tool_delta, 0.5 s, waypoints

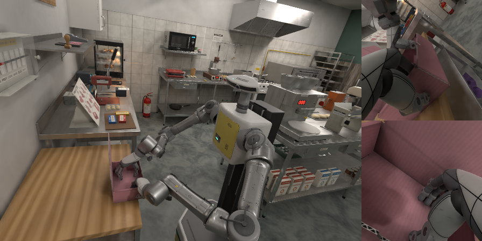R -206 767 867, 0 100 0, -95 -1 -33, 58, tips 12 12 133, 25 87 135, 6 87 135, -12 89 131. L -125 753 724, -41 90 15, 31 29 -90, 4, tips 17 -42 132, 24 -62 134, 6 -64 134, -11 -66 131. Base. Camera 785, 5 40 91, 99 -13 0

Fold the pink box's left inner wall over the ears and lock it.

R499499511501500500499t500502500i500501500m500501500r500500500 L501499506462500513496t500471486i499512495m500507497r500505498 B500500500
